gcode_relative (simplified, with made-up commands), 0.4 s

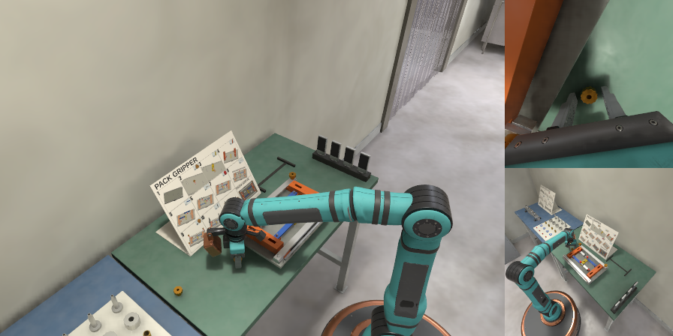R 575 238 26, 0 0 -100, -70 71 0, 46. Base. Camera -21 850 1130, 50 -59 -63, -77 -63 -2

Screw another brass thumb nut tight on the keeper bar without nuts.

G91 G1 X0.2 Y-0.2 Z-0.2 A0.0 B0.0 C0.0 S38.8
